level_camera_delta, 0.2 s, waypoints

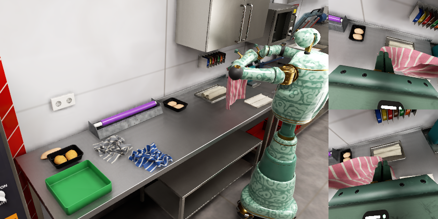R 683 717 2124, -51 65 56, 74 0 67, 3. L 519 713 1979, -50 65 57, 75 0 66, 2. Base. Camera 1105, 1 48 88, 100 -3 0

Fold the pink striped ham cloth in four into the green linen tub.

R501501499500500500499 L500501500500500500498 B500499500
